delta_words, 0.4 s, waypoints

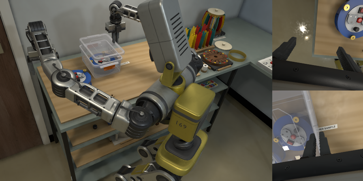R -77 717 1255, 0 100 0, 85 0 52, 10. L -374 673 867, -1 100 0, 93 1 38, 100. Base. Camera 1705, 5 66 75, 100 -7 0

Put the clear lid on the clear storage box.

R left 5 down 13 near 7 tipnear 1 cw 1 close 10 L right 0 B500500500
